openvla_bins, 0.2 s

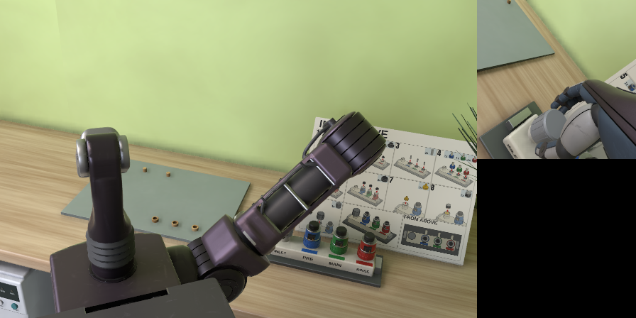R 113 156 1304, -5 86 51, -2 -51 86, 47, tips 13 9 104, 20 69 106, 5 69 105, -9 34 55, -18 33 50. Base. Camera 877, 5 -86 -51

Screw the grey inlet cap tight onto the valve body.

127 128 128 132 60 87 149 128 128 128 128 128 128 128 128 128 128 128 128 128 128 128 128 128 128
